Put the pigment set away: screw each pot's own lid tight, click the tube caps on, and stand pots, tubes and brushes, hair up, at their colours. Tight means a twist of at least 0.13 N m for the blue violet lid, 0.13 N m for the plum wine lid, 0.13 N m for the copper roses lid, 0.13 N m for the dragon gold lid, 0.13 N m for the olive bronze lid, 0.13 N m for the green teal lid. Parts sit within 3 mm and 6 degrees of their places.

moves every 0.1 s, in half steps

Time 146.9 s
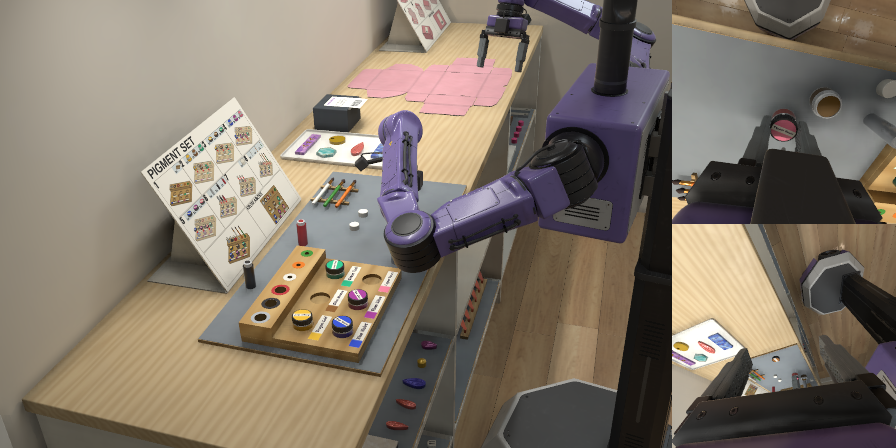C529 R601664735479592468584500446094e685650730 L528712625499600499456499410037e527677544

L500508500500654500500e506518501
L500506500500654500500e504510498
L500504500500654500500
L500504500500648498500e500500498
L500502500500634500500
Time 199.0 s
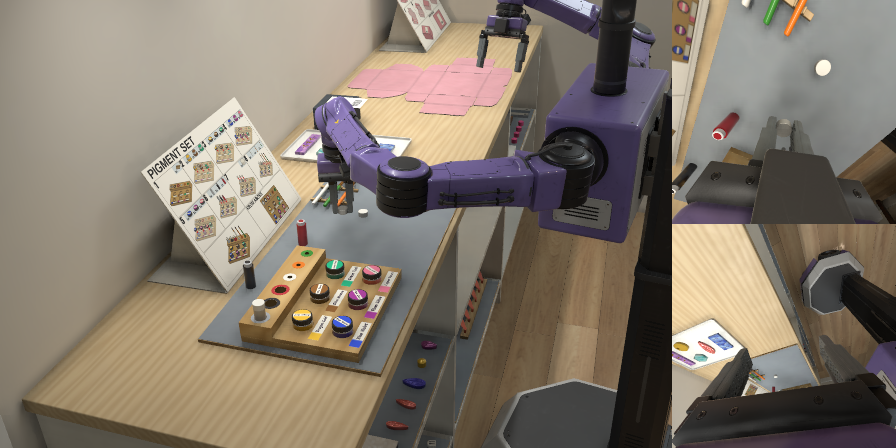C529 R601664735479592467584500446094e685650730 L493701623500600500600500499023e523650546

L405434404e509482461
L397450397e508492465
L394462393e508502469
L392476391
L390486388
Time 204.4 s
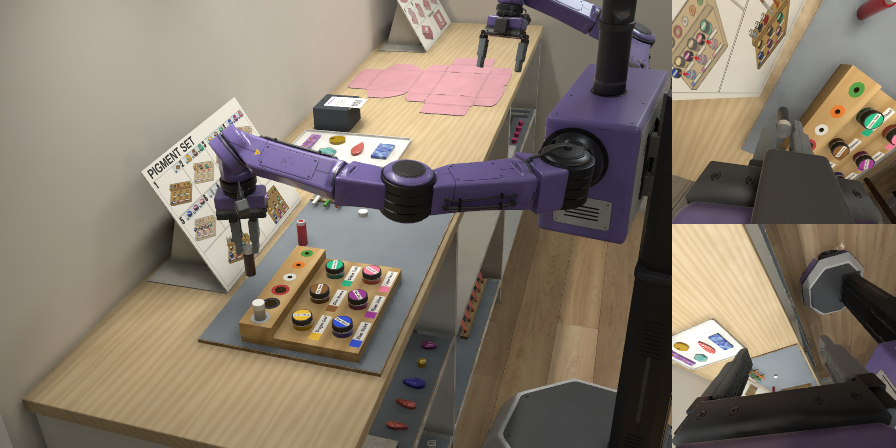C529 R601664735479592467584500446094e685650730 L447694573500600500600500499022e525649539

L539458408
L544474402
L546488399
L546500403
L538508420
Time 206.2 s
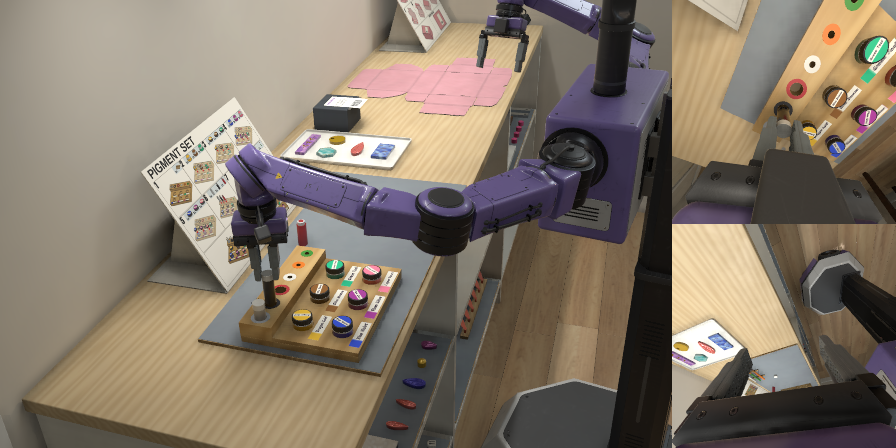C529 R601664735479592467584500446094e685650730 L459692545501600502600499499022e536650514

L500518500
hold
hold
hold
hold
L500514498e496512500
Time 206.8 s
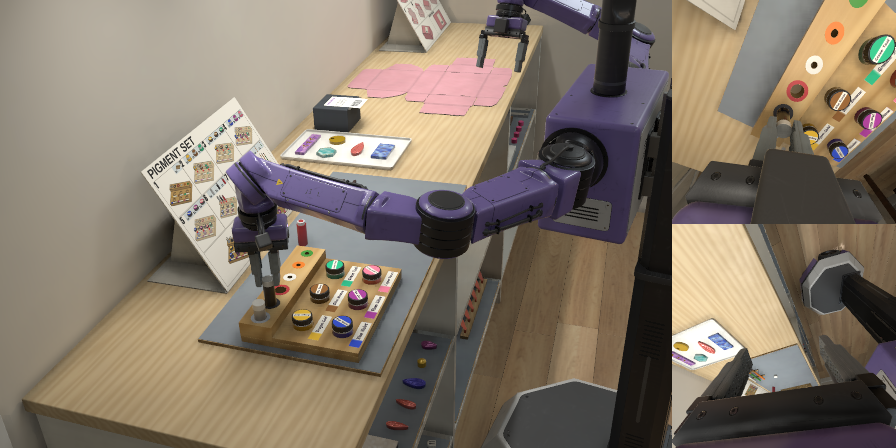C529 R601664735479592468584500446094e685650730 L459695545501600503600499499022e536651513

L500526500
L500534500
L500530500
L500520500
L500510500500500500512
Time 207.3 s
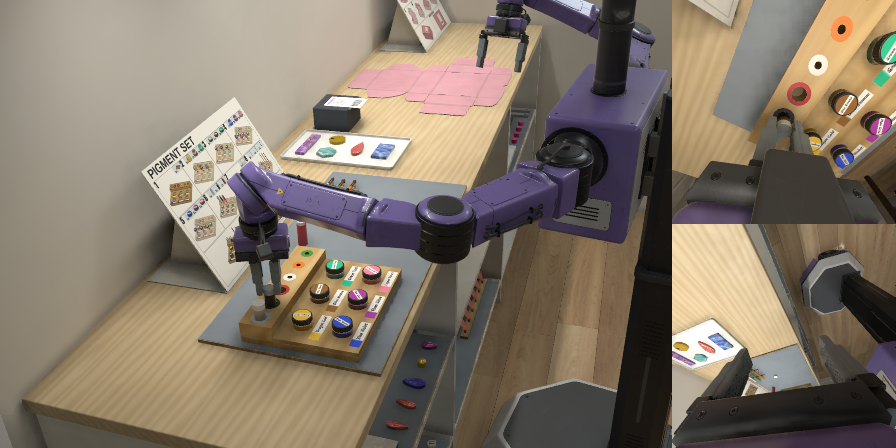C529 R601664735479592468584500446094e685650730 L459700545501600503600499499022e536653513

hold
hold
hold
L500498500
L502480500
L504460504
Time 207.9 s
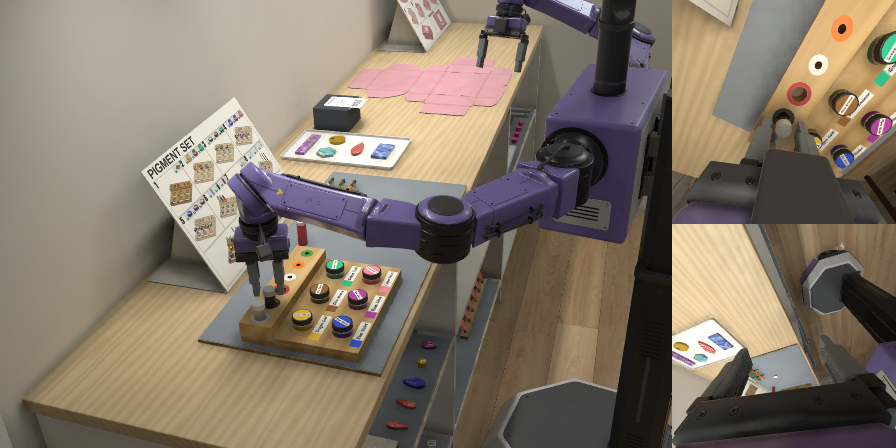C529 R601664735479592468584500446094e685650730 L459700545501600503600499499034e536653513

L513440526
L524432553
L542438592
L556452623498500500500
L565470645e483486526
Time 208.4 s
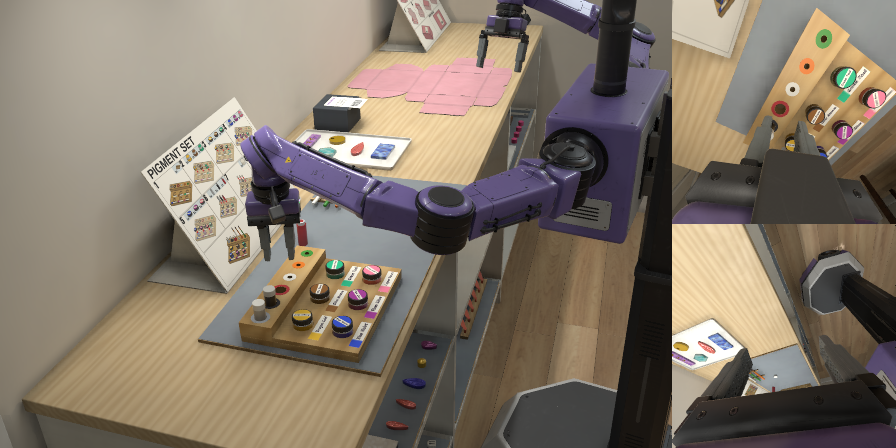C529 R601664735479592468584500446094e685650730 L465689557501600503600499499034e536649514

L570482655e475492537
L574496658
L574504660
L576510660500500500500
L574516660e466494570
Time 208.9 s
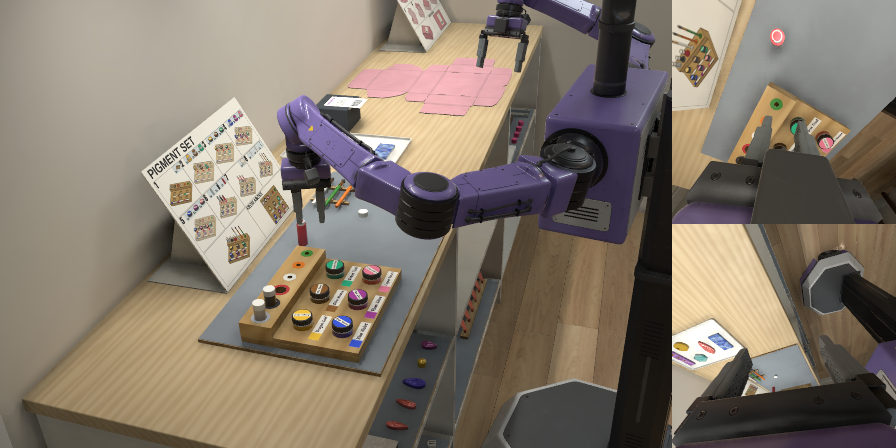C529 R601664735479592468584500446094e685650730 L481687591500600502600500499034e531647523

L574522658e464494582
L574530658500500500500e465500591
L572538656e468502599
L573544654500500500500e471506609
L571554651500500500500e479510610
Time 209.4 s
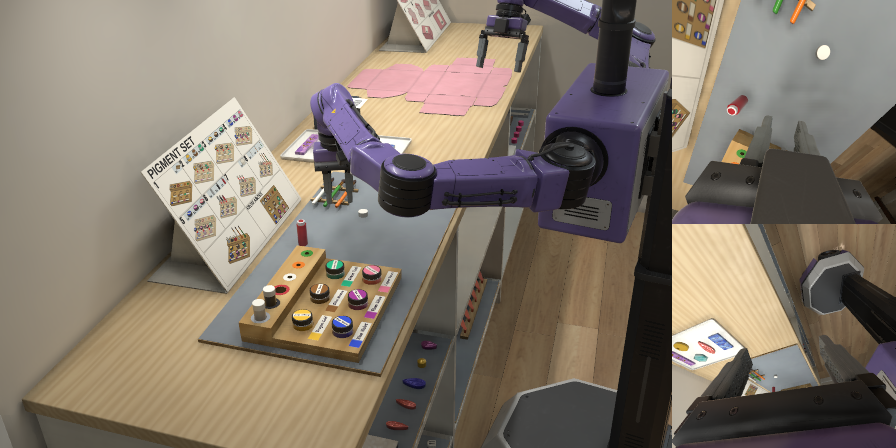C529 R601664735479592468584500446094e685650730 L494693619500600501600500499034e524647541

L567564645e484516615
L558570626e492524602
L546568602500500500500e496530586
L532560570
L521546545500500502500
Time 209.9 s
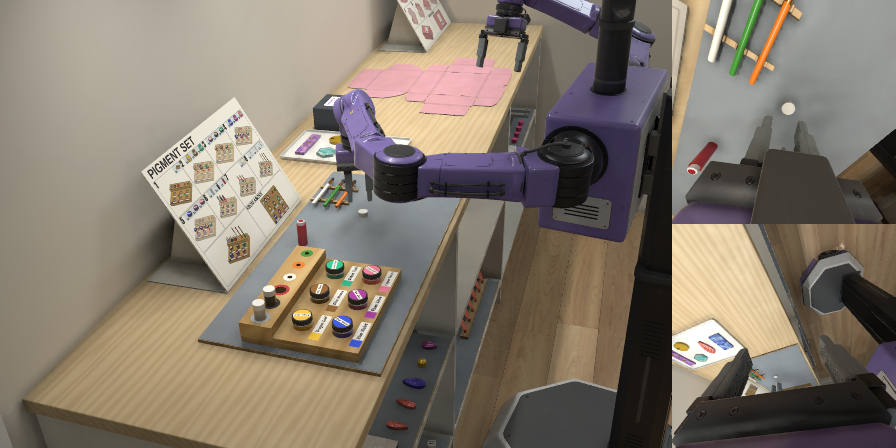C529 R601664735479592467584500446094e685650730 L505705643501600500600499499034e523651561

L511530523
L505516511
hold
hold
hold
hold
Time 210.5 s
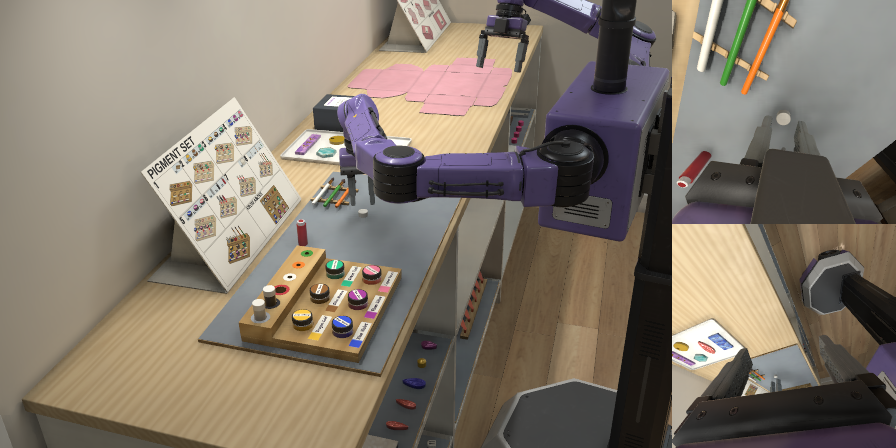C529 R601664735479592468584500446094e685649730 L506709646500600500600500499034e523652564

L500512500
L500524500
L500534498
L500536498
L500532500
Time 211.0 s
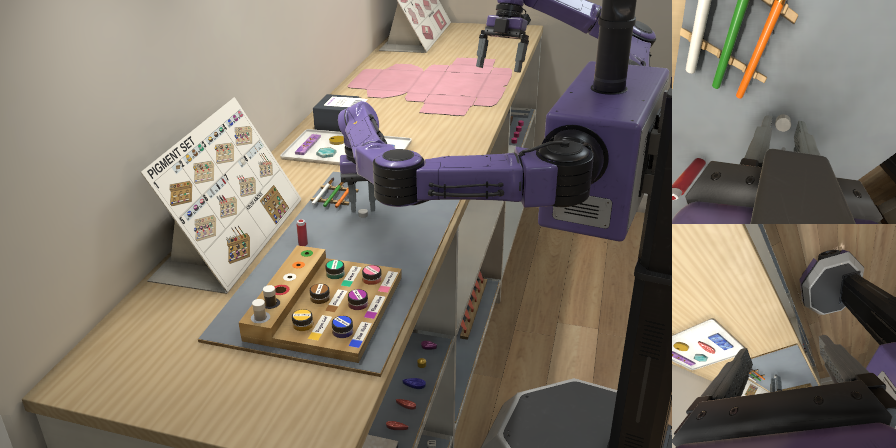C529 R601664735479592468584500446094e685649730 L506714646500600500600500499034e523654564

L500524500
L500514500
hold
hold
hold
L500500500500500500497
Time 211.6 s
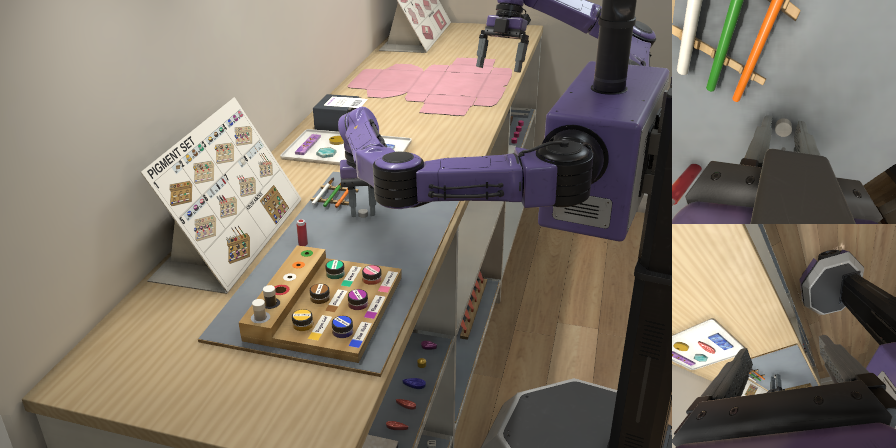C529 R601664735479592468584500446094e685649730 L506717646500600500600500500034e523655564

hold
hold
L500500500500500500497
hold
L500500500500500500497
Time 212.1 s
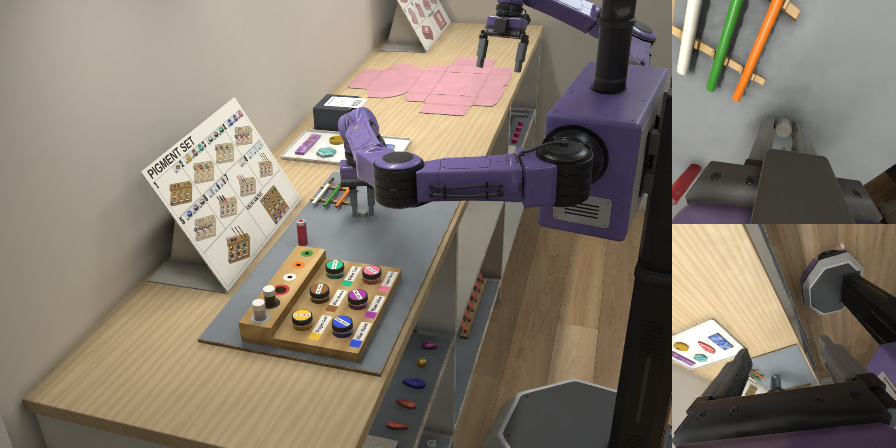C529 R601664735479592468584500446094e685649730 L506717646500600500600500500028e523655564

hold
L500500500500500500497
hold
L500500500500500500497
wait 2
L500490498
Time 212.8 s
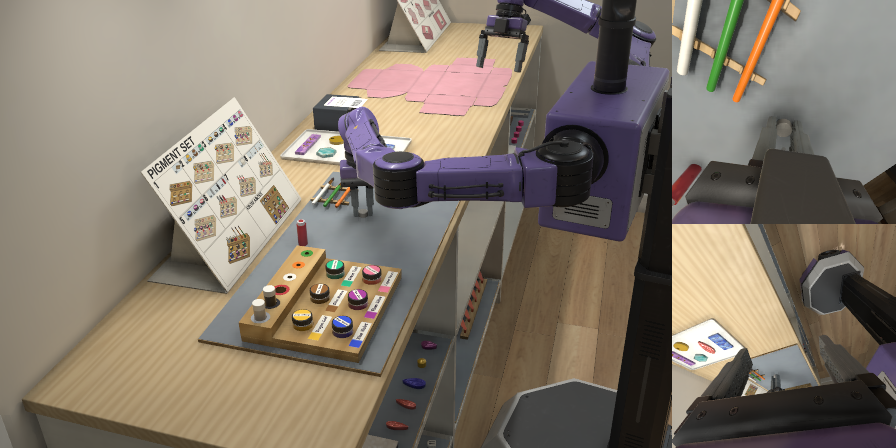C529 R601664735479592468584500446094e685649730 L506717646500600500600500500023e523655564

L498472498e499490494
L491444491e499478490
L480418482e500466482
L462404467e499462478
L443406453
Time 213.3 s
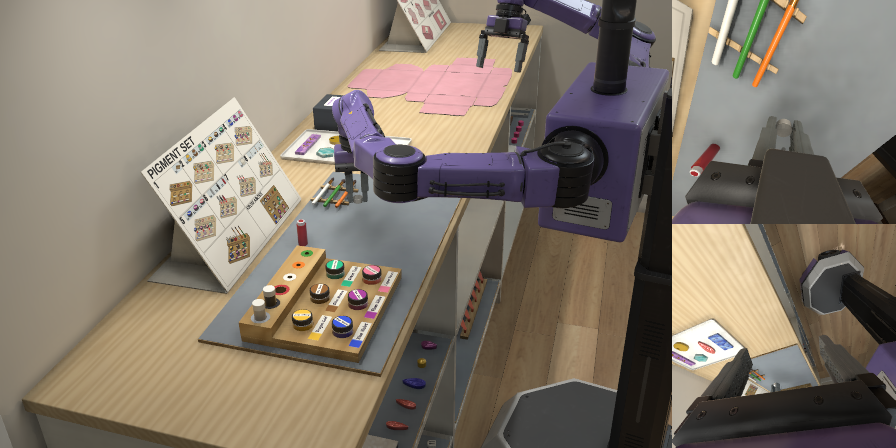C529 R601664735479592467584500446094e685650730 L504706643500600500600500500023e523651561

L427418439
L416436428
L407456419e503488458
L401472414e502500462
L403488414500500500500e502508466
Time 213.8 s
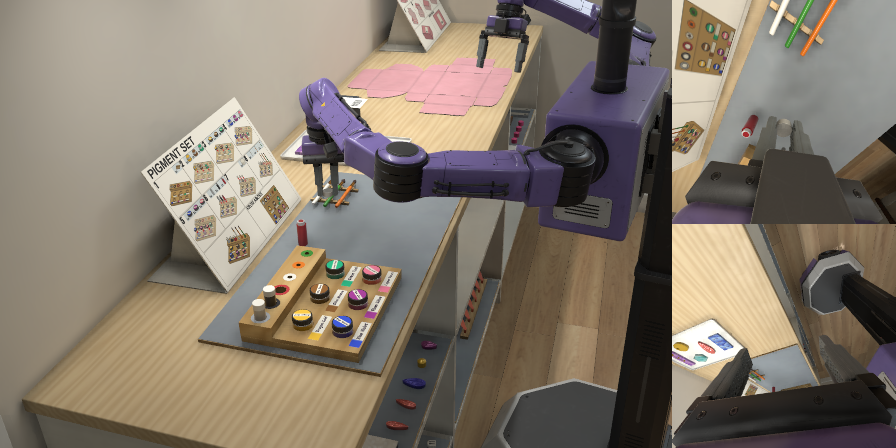C529 R601664735479592467584500446094e685649730 L487694629500600500600500500023e523646554

L409500421e501512476
L423512433
L442516449
L462514467
L480510482
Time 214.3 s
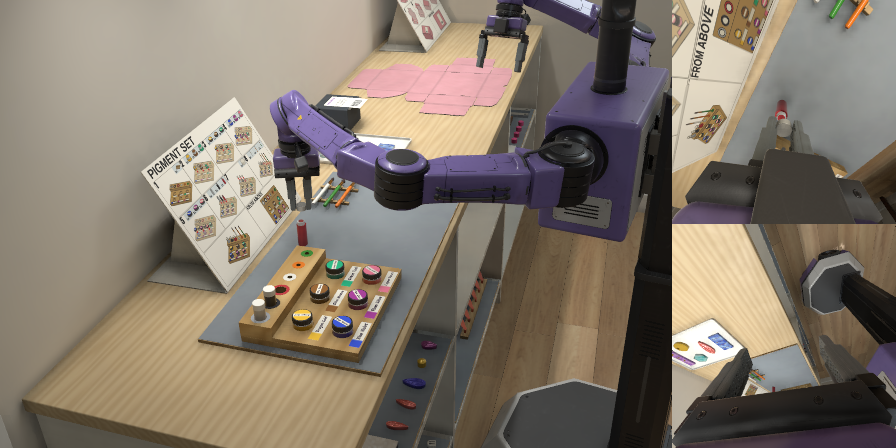C529 R601664735479592468584500446094e685649730 L472695617500600500600500499023e523648551

hold
hold
hold
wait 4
L500510502500500500490
L502522502500500500490
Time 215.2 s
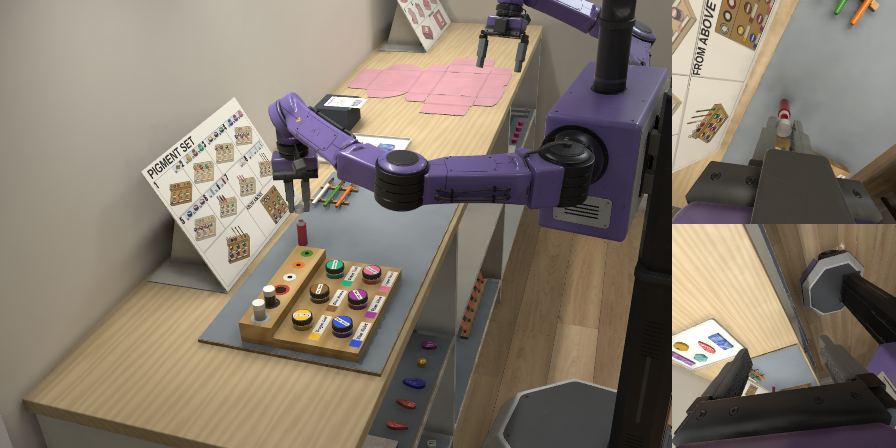C529 R601664735479592468584500446094e685649730 L471696616500600500600500499023e523649550

L502532502500500500490
L502536500
L500532500
L500526500
hold
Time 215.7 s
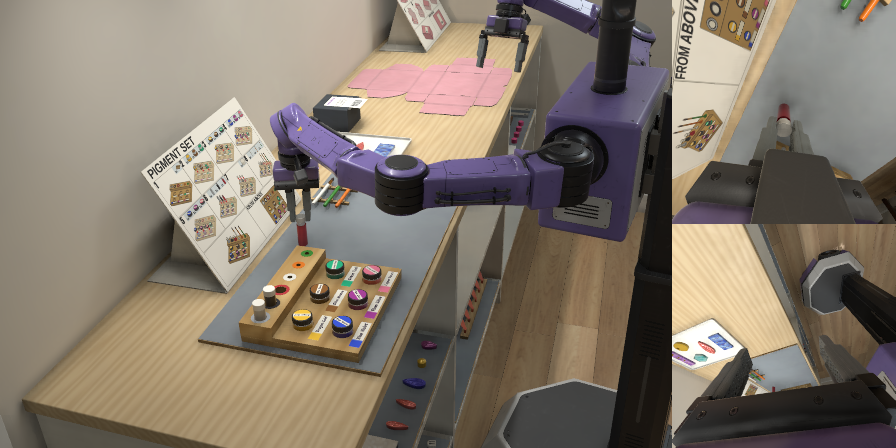C529 R601664735479592468584500446094e685649730 L471702616500600500600500499022e523651550

L500508500
hold
hold
hold
L500508500
L500518500
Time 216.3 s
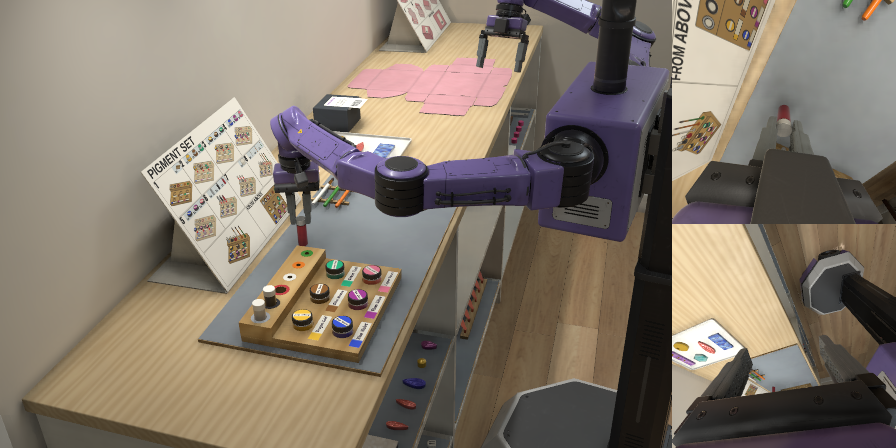C529 R601664735479592468584500446094e685649730 L471703616500600500600500499022e523652550

L500524500
Re500500498 L500530500e500520500
hold
L498530500
hold
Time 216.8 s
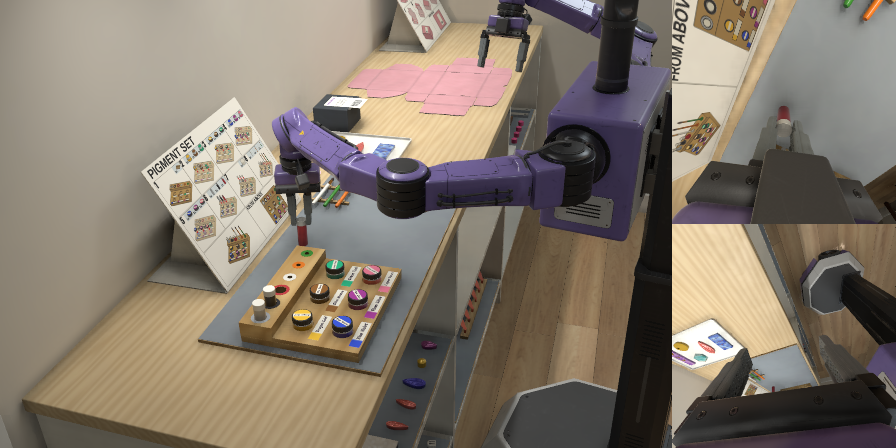C529 R602664735479592468584500446094e685649730 L472704617499600500600501500022e523653550

hold
L498526498
hold
L498522498
L498510498
L498496498
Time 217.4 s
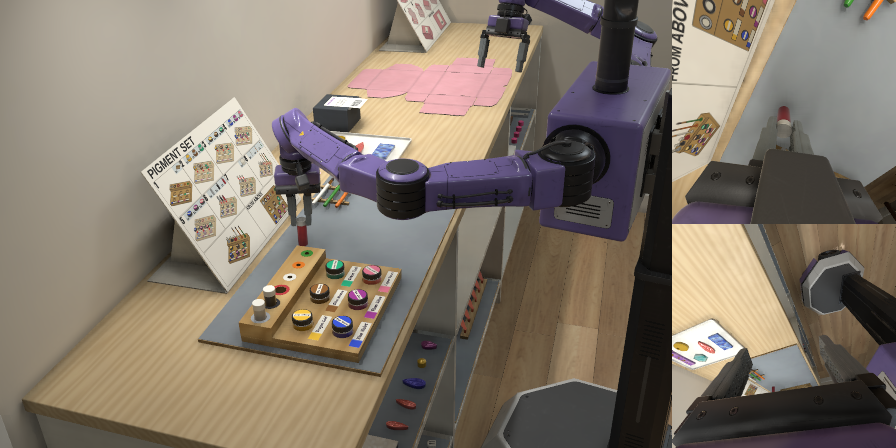C529 R602664735479592468584500446094e685649730 L472704617499600500600501499022e523653550

L498478496
L497456488
L496432465
L495418441
L490424414e513476439
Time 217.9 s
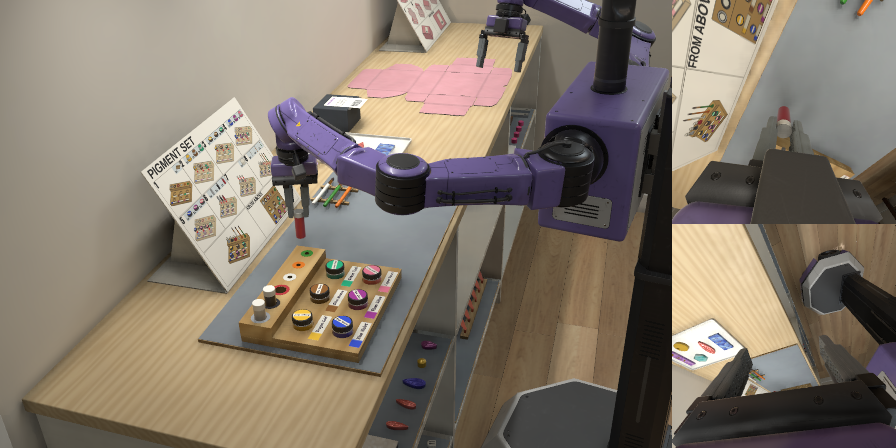C529 R601664735479592467584500446094e685649730 L471696612499600500600501499022e523649547

L486436394e516482429
L484452379e519494424
L485464371
L485476369
L484486365
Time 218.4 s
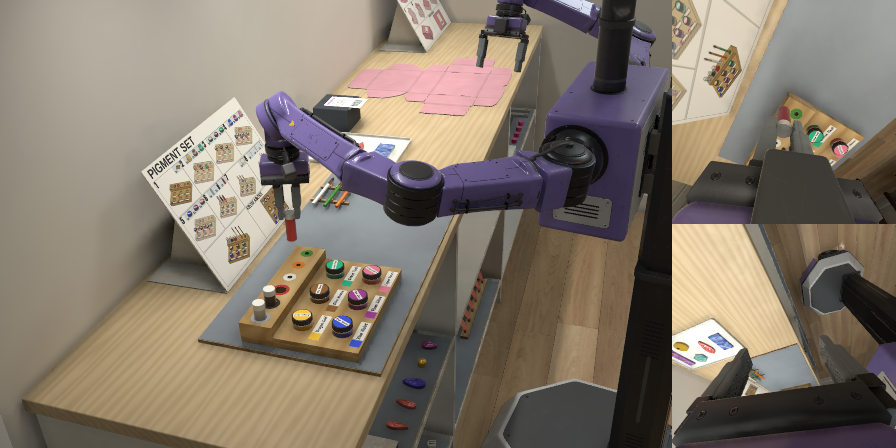C529 R601664735479592467584500446094e685649730 L468686589499600500600501499022e527647532

L484496365
L483504367
L485512373
L487516386e526518451
L490518410
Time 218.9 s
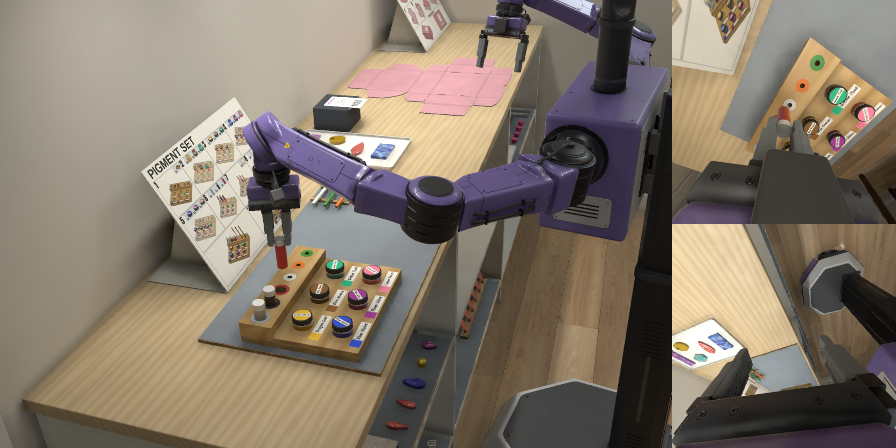C529 R601664735479592467584500446094e685649730 L464687564500600500600500499022e533648519

L493518437
L496514463
L498508484
hold
hold
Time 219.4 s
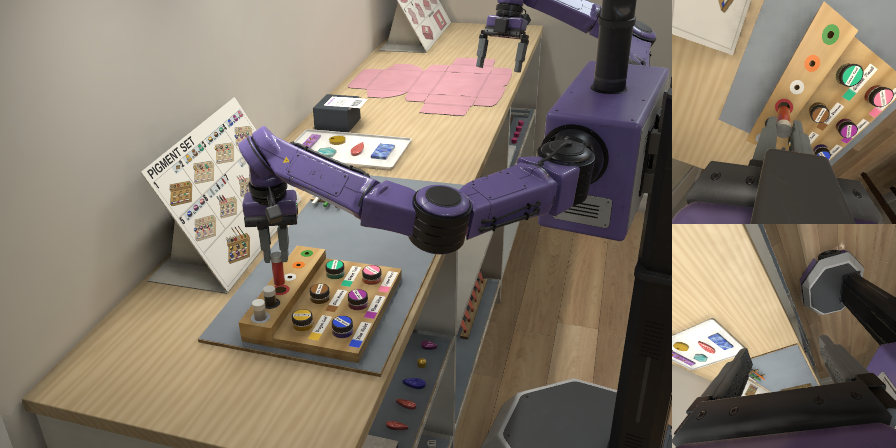C529 R601664735479592468584500446094e685649730 L463689556500600500600500499022e535650515

hold
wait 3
L500516500502500500500
L500532500504500498500
L500538500
L500532500
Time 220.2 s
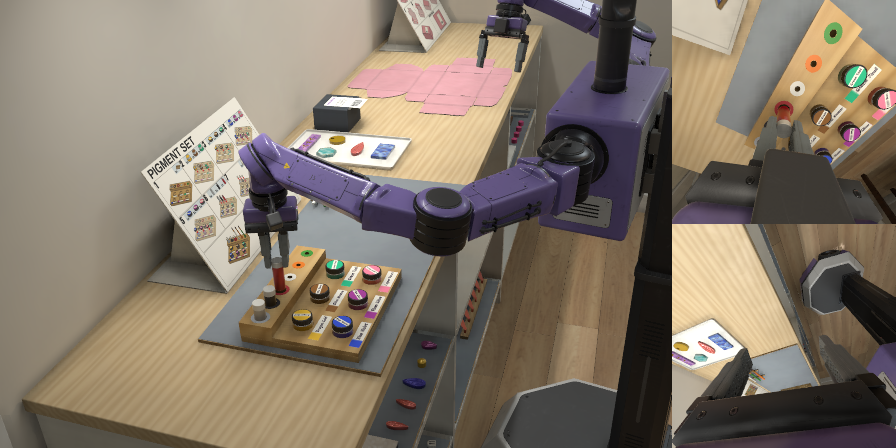C529 R601664735479592468584500446094e685649730 L463693556500600501600500499022e535651515

hold
hold
hold
hold
R506482503500508500500 L500516500
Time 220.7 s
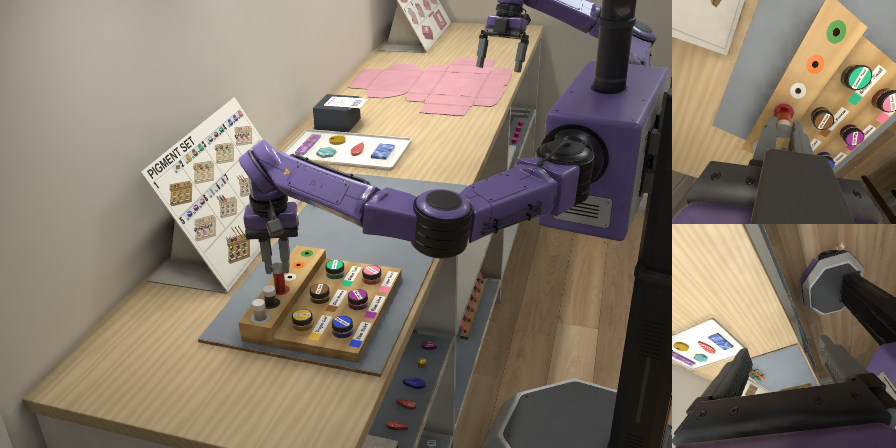C529 R601664735479592468584500446094e685649730 L463695556501600502600499499022e536651514

R515466506500514500500 L500528500
R547458514500520500500 L500534500
R578462523502522498500 L500530500
R611472531500524498500 L502520500
R627482537500524500500 L502510500500500502512
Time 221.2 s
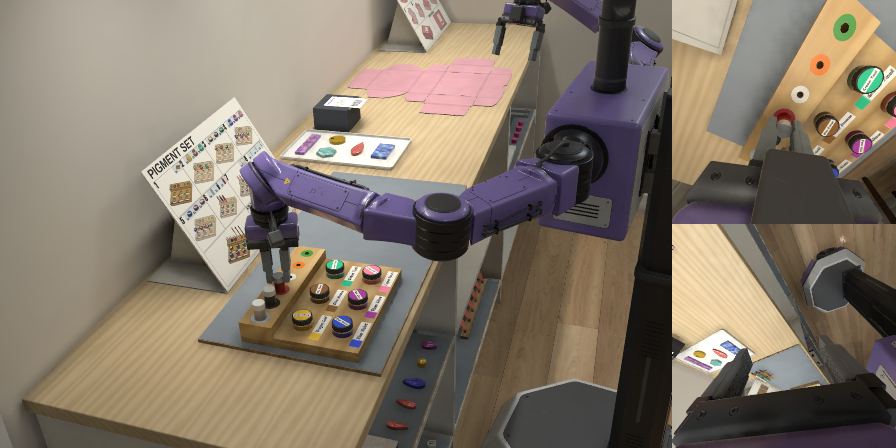C529 R614657739475593471576500435094e689653728 L463701556501600502600499500022e536652514

R623494537500522500500
R611502533500520500500
R601506530500518498500 L500498500
R609510531500518498500 L498482500
R623516535500520498500e583480427 L500462502
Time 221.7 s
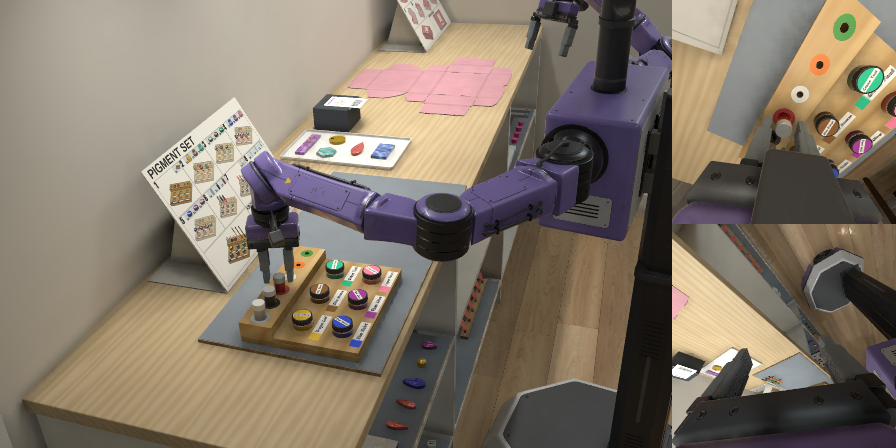C529 R636658745470592475566500425094e703659719 L463700556500600502600500499034e536652514

R625526537500522498500e580478423 L512438518
R615530534500524498500e572480422 L528422538
R586530526500524498500e552490438 L552420573
R558528519500524500500e538496450 L573430601
R531520510 L588446623
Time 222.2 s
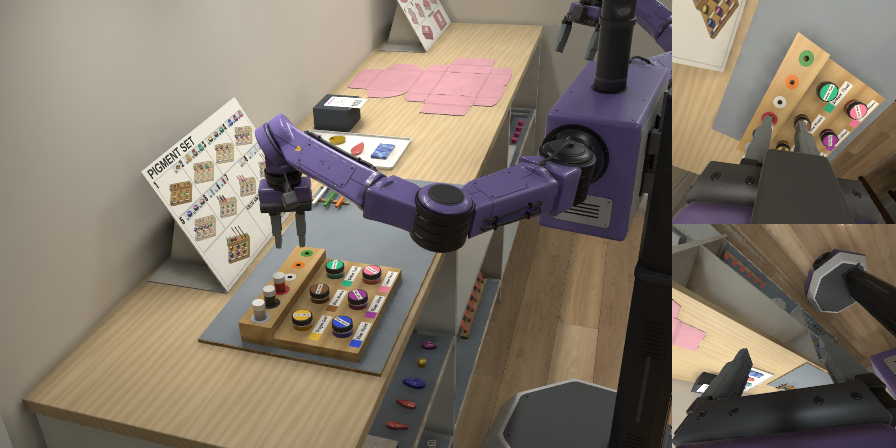C529 R654663750467592479554500416094e715656705 L470687565499600502600501499034e536649515

R515512506500510500500 L597460634
L602470639e480482534
L604478641e475480545
L606486643e469480559
L606490643e468478567
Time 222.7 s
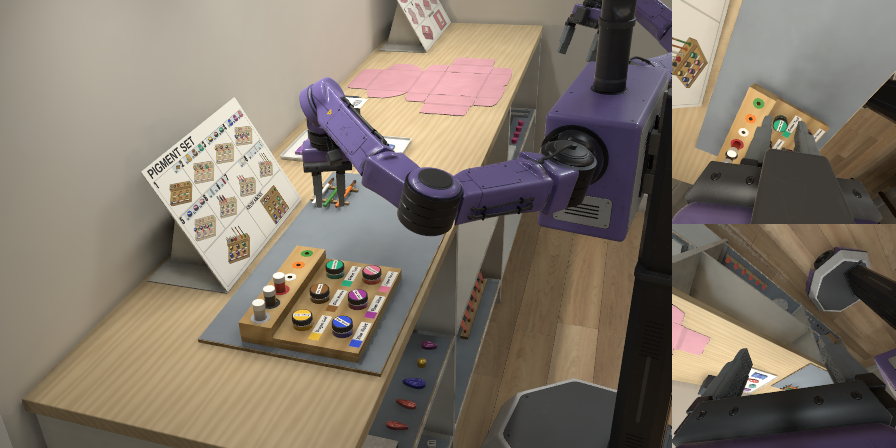C529 R656664751466592480550500414094e717656703 L492680595499600501600501499034e532645521

L606494643e467476579
L606496643500500498500e467474589
L606498643e470472599
L606500643e473476612
L606504643e480474618
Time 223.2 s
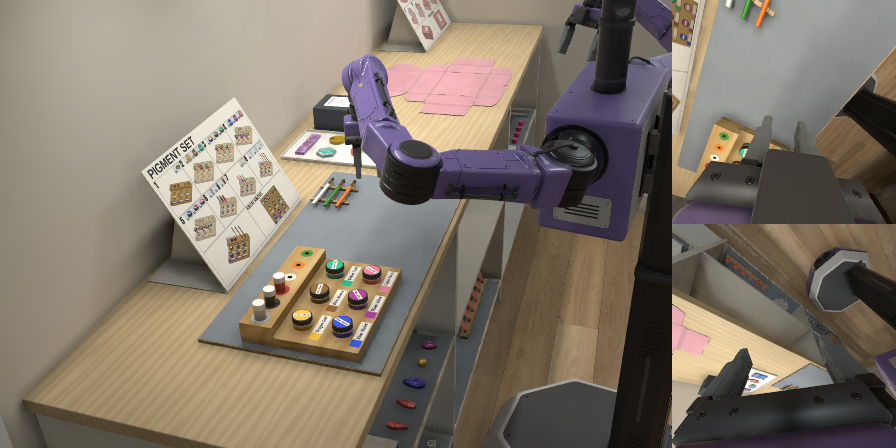C529 R656664751466592480550500414094e717656703 L512680623500600501600500499034e526639539

L606506643500500500500e487476627
L606508643e496476636
L606508643e505480642
L606510645e515486643
L604510645e527490644
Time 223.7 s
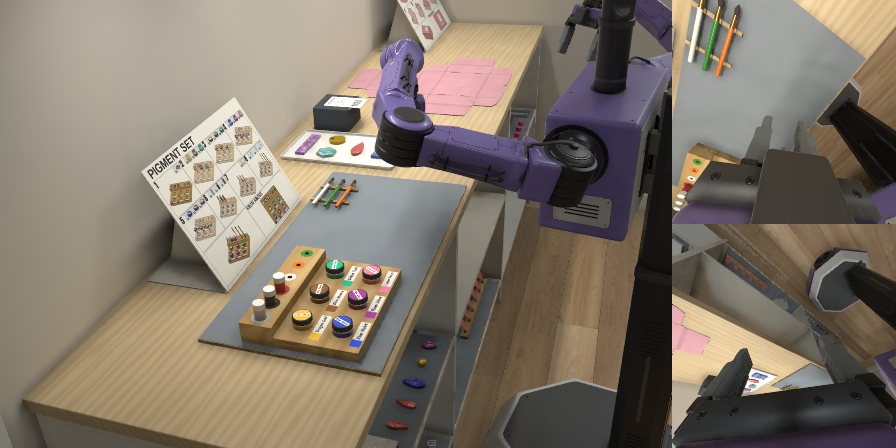C529 R656664751466592480550500414094e717656703 L531681648500600500600500499034e525635565

L604514645e539494646
L604516643e553500649
L606518643e565506645
L604520641e578514642
L595520630
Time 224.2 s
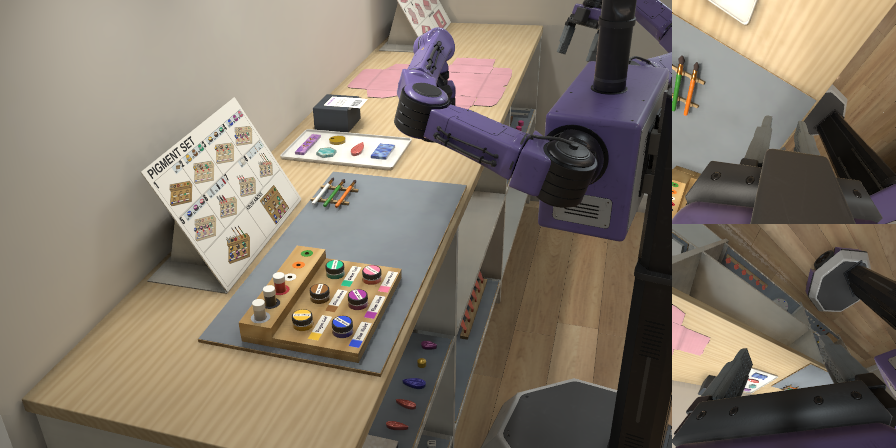C529 R656664751466592481550500414094e717656703 L552684676500600499600500499034e536634595

L582520610
L561518584
L542514557502500500500
L522510533
L510506517
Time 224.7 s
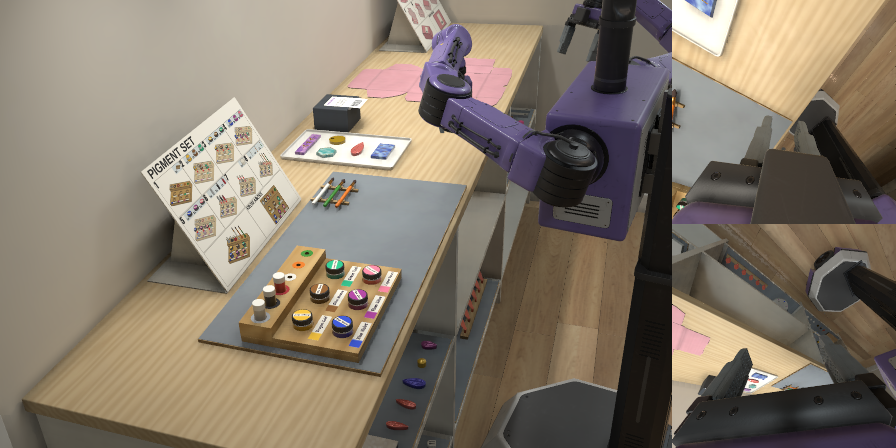C529 R656664751466592480550500414094e717656703 L564687693500600500600500500034e550636610

hold
hold
hold
hold
B500500503
B500500512
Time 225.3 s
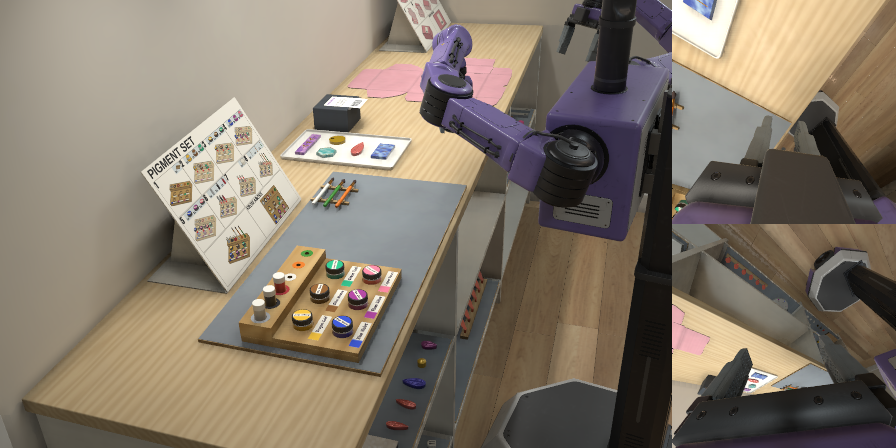C529 R656664751466592480551500414094e716656703 L565687693500600500600500500034e550636611

B500500526
R496500499 B500500540
L496500497 B500500553
B500500562
R497500497 B500500569
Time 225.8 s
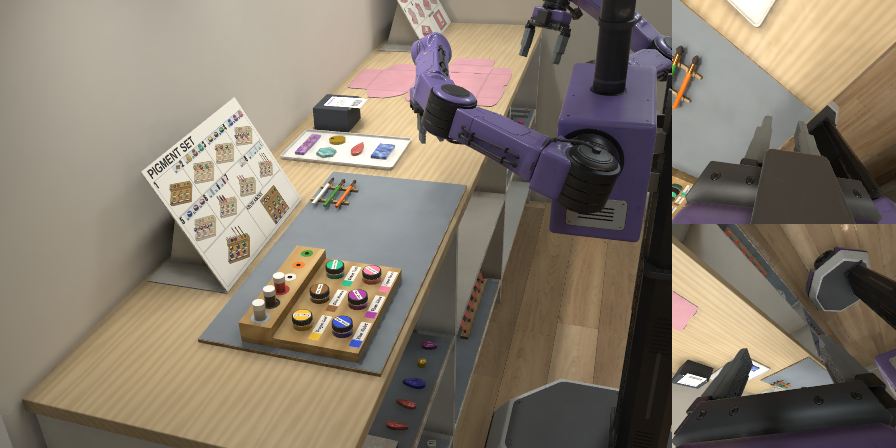C529 R628665752471592474566500425094e699656714 L549687678500600500598500518034e550636596

L499498498 B500500573
B500500574
B500500571
B500500566
B500500558
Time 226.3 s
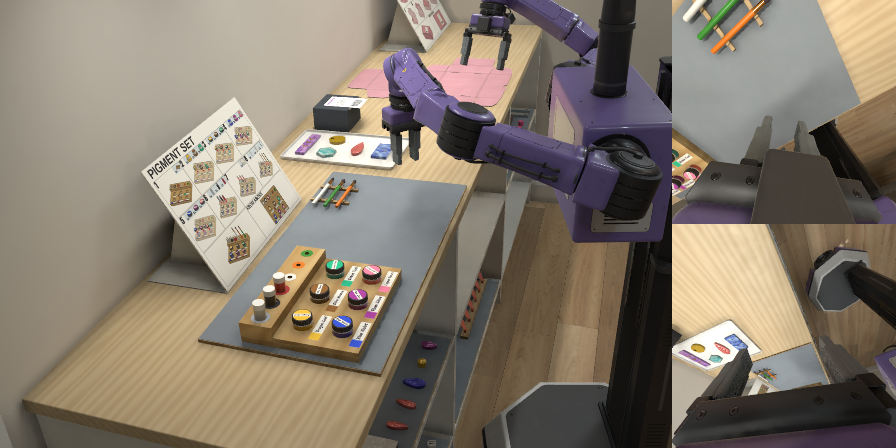C529 R588665742478592468583500444094e667656725 L532687651500600500590500543034e554636572

B500500548
L502500501 B500500535
R503500502 B500500521
L503500502
R505500504
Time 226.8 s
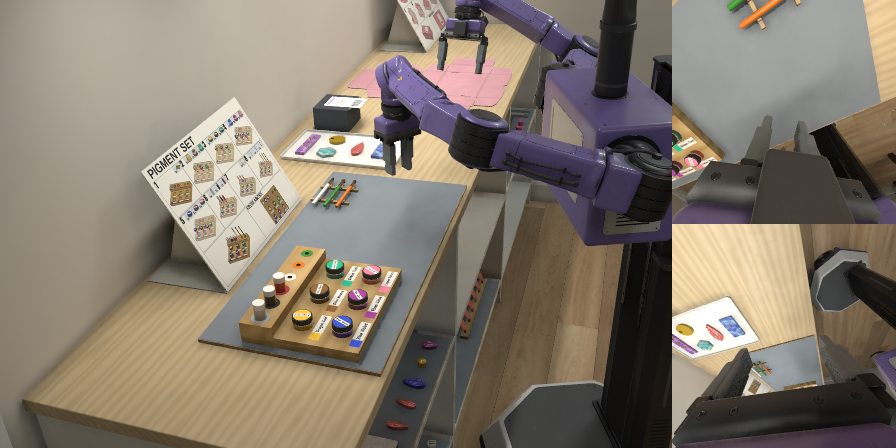C529 R576665737482592466588500452094e653656728 L528687640500600500586500551034e558636562

hold
hold
hold
hold
E489500
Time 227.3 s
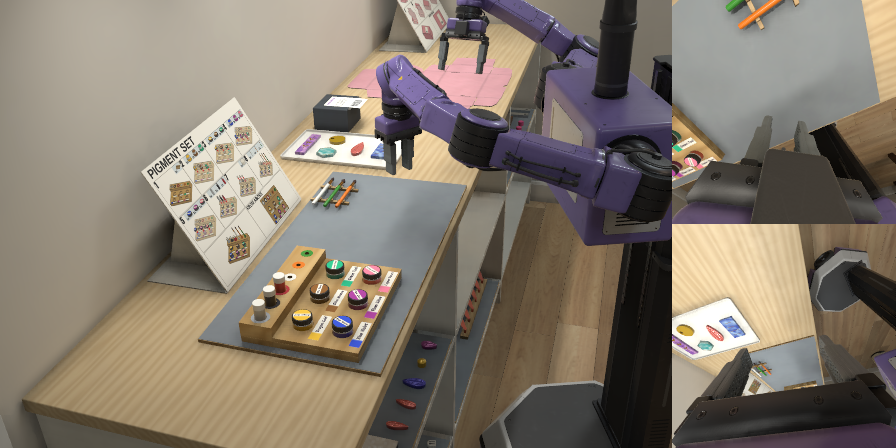C529 R576665737481592466588500452094e653656727 L528687641500600500586500551034e558636563

E463500
E429499
E398499
E378499
E375499
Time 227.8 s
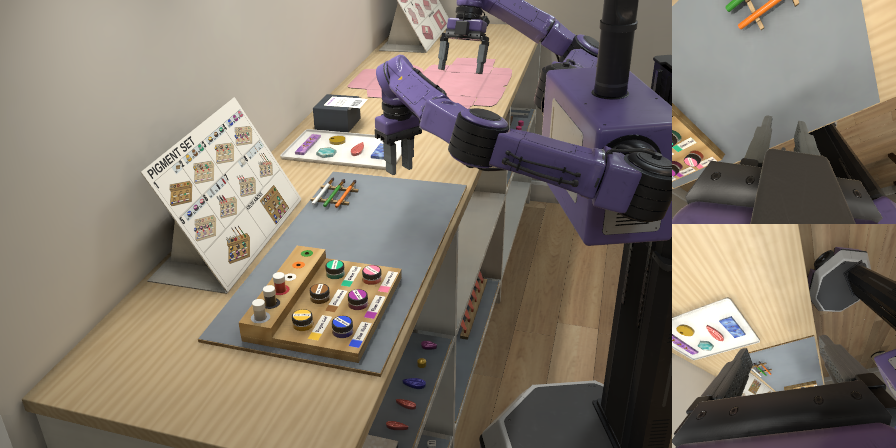C529 R576665738481592466588500452094e653656727 L528687641500600500586500551034e558636563

E389499
E418499
hold
hold
hold
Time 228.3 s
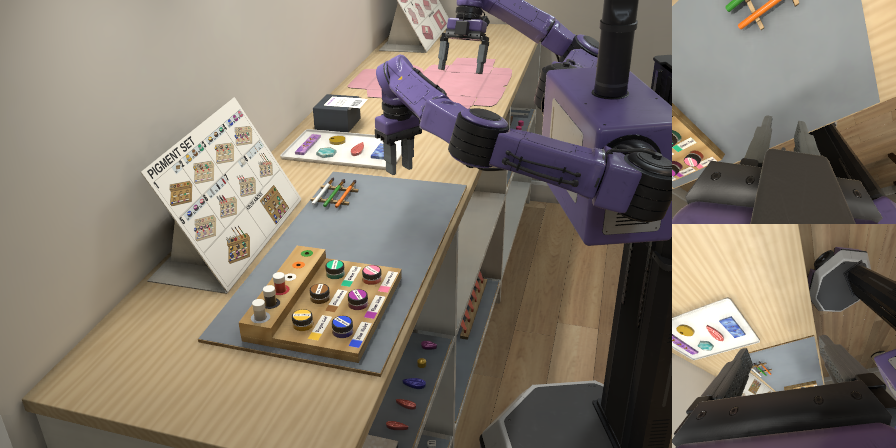C529 R576665738481592466588500452094e653656727 L528687641500600500586500551034e558636563

hold
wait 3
R497480496498498500500 L500480498502500502500
R491462491496498501460 L501460492504500501540
R466446475496496503460 L502436471505500503540
R439440454496496503460e443472523 L506422445507500503539e496456430
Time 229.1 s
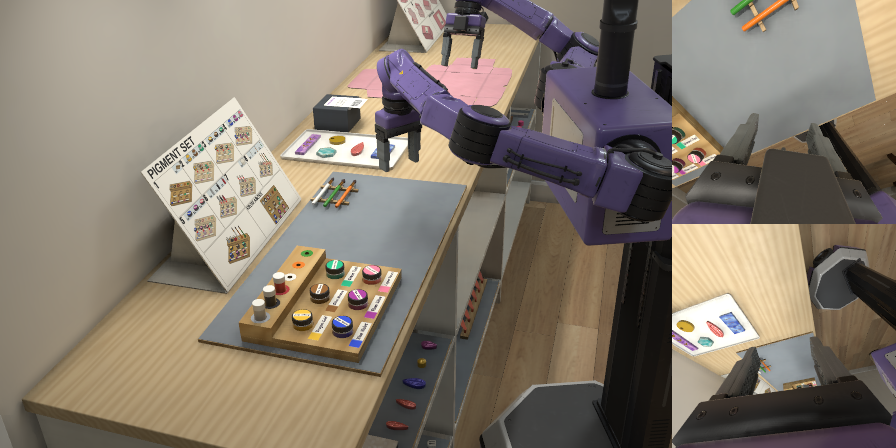C529 R576661737481592465588500453070e651654729 L528684640499600501586500551070e558633560

R407448433496496503465 L508418406507498503500e492454392
R387458418494496501500 L514422373507498503500e496458359
R373474407494496503500 L516432348507498503500e505466340
R367486404494496503500 L518446336505500503500e518476332
R365498405494496503500 L522456331505500503500e532488330
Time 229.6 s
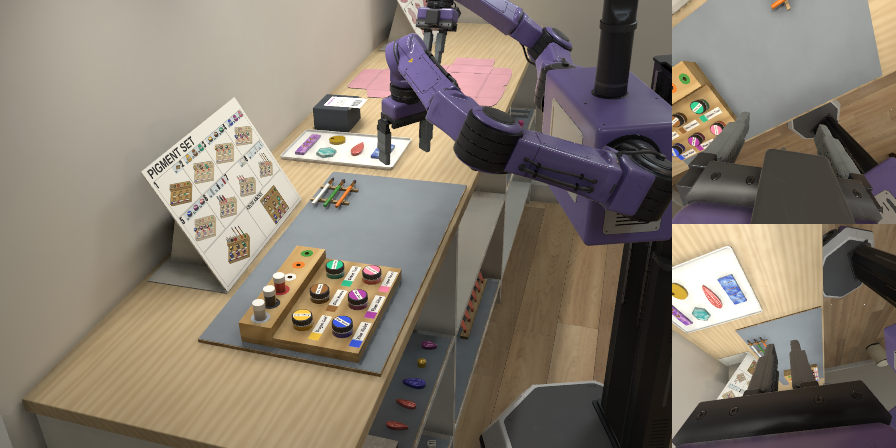C529 R556653724482590461590499456020e631652734 L530669620496600506585500552094e558626534

R365508405494496503500 L523466327504500501500e544500332
R365518405494496503500 L523474325504498501500e557510336
R366528402495498505500 L523480325504498501500e570518342
R369538404495498505500 L521484323504498501500e581526351
R369548408495498505500 L523486325504500501500e593534361
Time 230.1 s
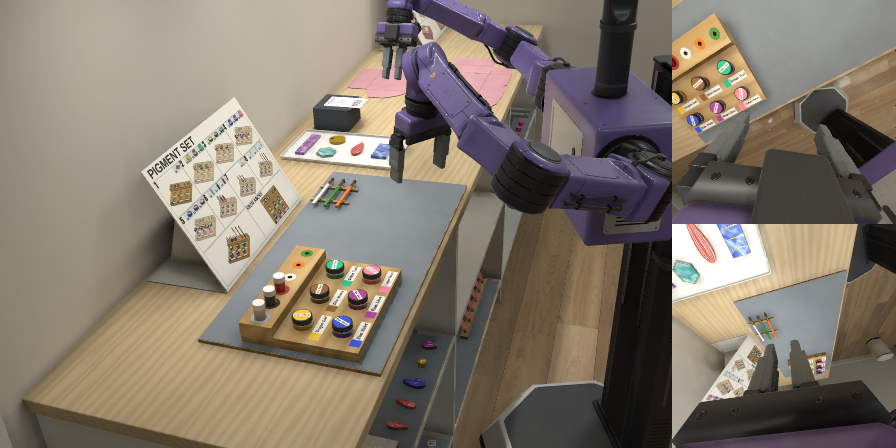C529 R526656703482589457591499459020e609649734 L534662582493599511585500553094e569628501

R374560411495498505500 L523490325504500501500e602542372
R376572413495498505500 L523494325504500501500e612544384
R381584416495496505500 L521498323505500503500e618550398
R387594421495496505500 L521500323e622550411
R397606428495498505500 L521504323504498501500e626552425
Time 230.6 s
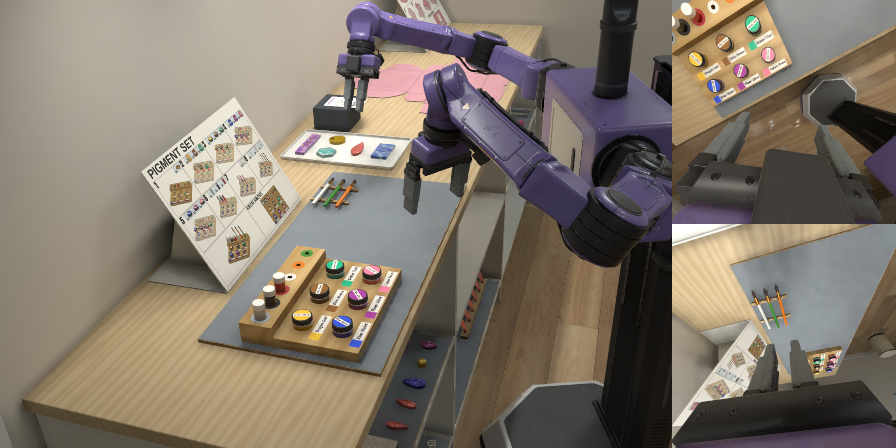C529 R502670686482587454592499461020e590650728 L537661548490598515585500553094e590637477

R406618435495498505500 L523506323504498501500e621552442
R415632442495498505500 L523510325505498503500
R426638450495498505500 L523512327505500503500
R442632462495498505500 L520516344505500503500
R457618472495498505500 L517518368504498501500
